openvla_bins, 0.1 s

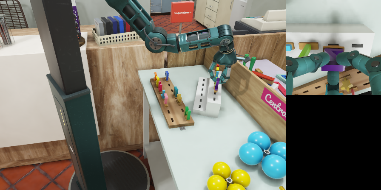R 361 -72 1017, -3 82 57, -73 37 -57, 15, tips 0 -16 151, 12 7 151, -15 9 152. Base. Camera 677, -1 -83 -56

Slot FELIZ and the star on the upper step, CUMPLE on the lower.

128 129 128 128 128 127 0 128 128 128 128 128 128 128 128 128 128 128 128
